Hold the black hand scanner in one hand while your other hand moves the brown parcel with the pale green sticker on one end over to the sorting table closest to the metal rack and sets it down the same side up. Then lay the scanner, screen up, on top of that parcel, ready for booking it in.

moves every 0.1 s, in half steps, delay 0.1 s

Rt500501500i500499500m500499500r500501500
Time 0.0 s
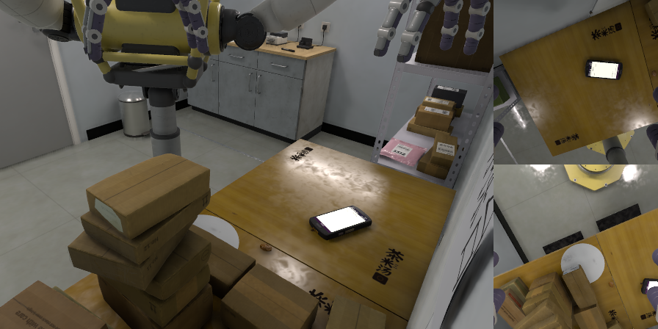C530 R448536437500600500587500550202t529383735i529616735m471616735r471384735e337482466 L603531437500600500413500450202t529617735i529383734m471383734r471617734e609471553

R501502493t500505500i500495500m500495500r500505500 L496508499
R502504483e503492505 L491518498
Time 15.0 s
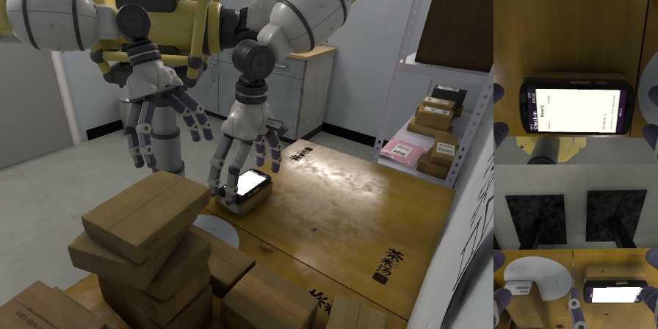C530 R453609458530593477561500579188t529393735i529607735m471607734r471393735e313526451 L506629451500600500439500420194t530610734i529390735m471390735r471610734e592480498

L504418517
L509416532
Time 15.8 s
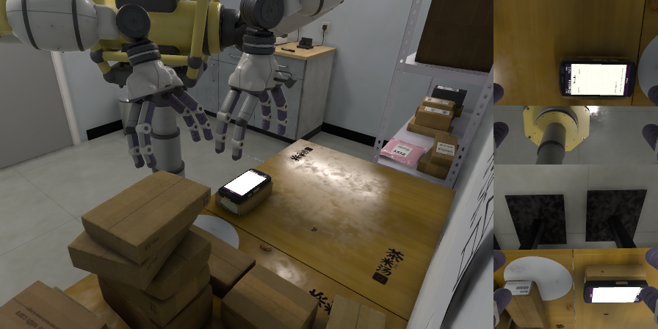C530 R453609458530593477561500579188t529393735i529607735m471607734r471393735e313526451 L509602464499600498439498420194t530610735i529390735m471390735r471610734e604476523

hold
hold
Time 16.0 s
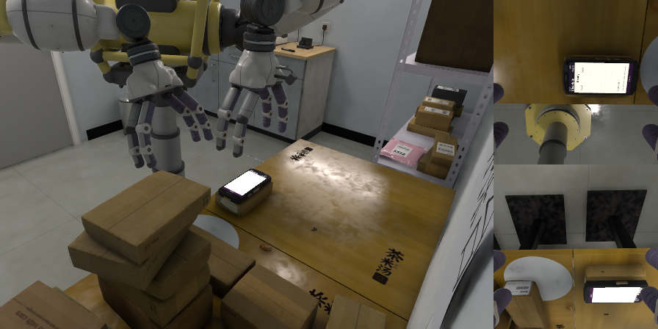C530 R453609458530593477561500579188t529393735i529607735m471607734r471393735e313526451 L510601465499600499439499420194t530610735i529390735m471390735r471610734e605476524

hold
hold
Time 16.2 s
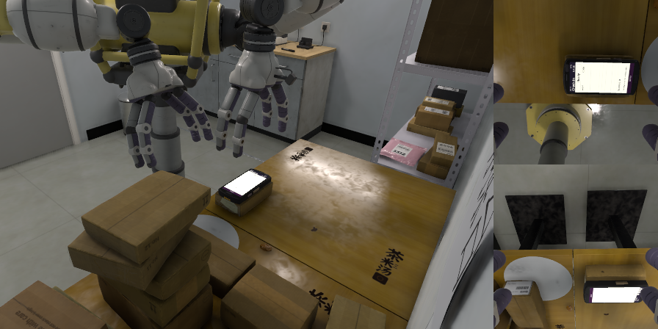C530 R453609458530593477561500579188t529393735i529607735m471607734r471393735e313526451 L510601466500600500439500420194t530610735i529390735m471390735r471610734e604475524

hold
hold
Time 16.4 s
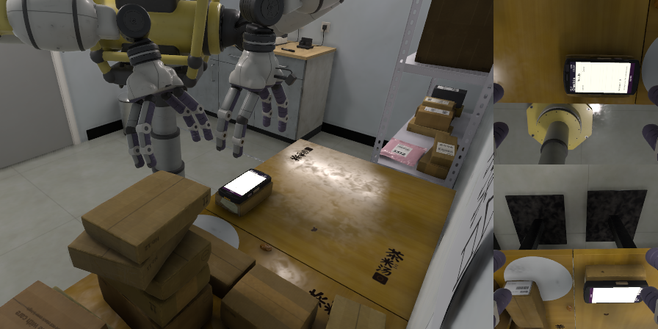C530 R453609458530593477561500579188t529393735i529607735m471607734r471393735e313526451 L510601466500600500439500420194t530610735i529390735m471390735r471610734e604475524

hold
hold
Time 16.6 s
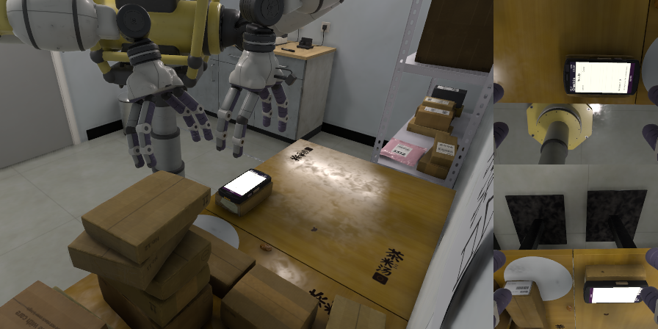C530 R453609458530593477561500579188t529393735i529607735m471607734r471393735e313526451 L510601466500600500439500420194t530610735i529390735m471390735r471610734e604475524

hold
hold
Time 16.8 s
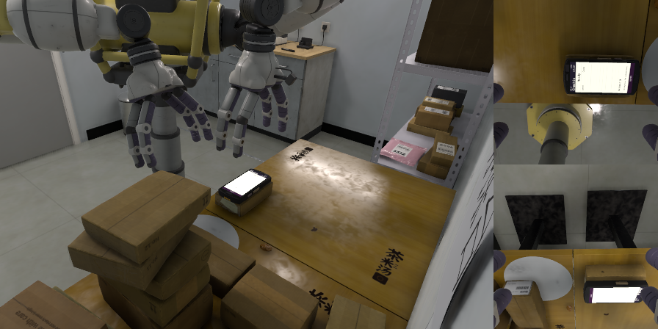C530 R453609458530593477561500579188t529393735i529607735m471607734r471393735e313526451 L510601466500600500439500420194t530610735i529390735m471390735r471610734e604475524

hold
hold
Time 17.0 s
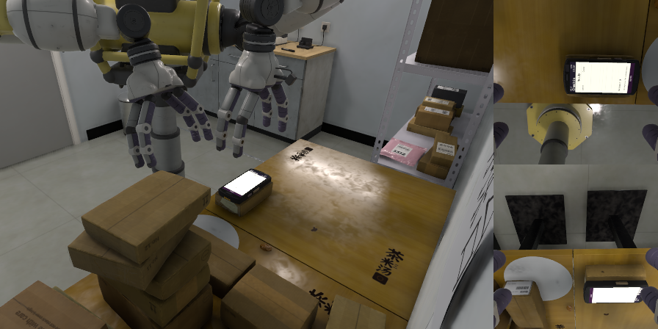C530 R453609458530593477561500579188t529393735i529607735m471607734r471393735e313526451 L510601466500600500439500420194t530610735i529390735m471390735r471610734e604475524

done
